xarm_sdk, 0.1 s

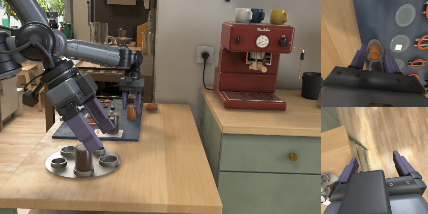R 451 -290 1049, 56 -6 -82, -9 -100 1, 94. L 463 531 868, 0 0 -100, -97 26 0, 45. Base. Camera 550 -958 1302, 2 96 -28, 100 -1 4
right.set_servo_cartesian([450.7, -290.3, 1048.7, 179.6, -34.5, -5.2])
right.set_gripper_position(850)
left.set_servo_cartesian([462.8, 531.3, 868.3, -179.9, -0.2, -105.1])
left.set_gripper_position(406)
base.move(0.0, 0.0, 0.0)

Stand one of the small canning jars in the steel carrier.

left.set_servo_cartesian([463.9, 529.6, 886.0, -179.9, -0.2, -104.6])
left.set_gripper_position(364)
base.move(-0.1, 0.0, 0.0)
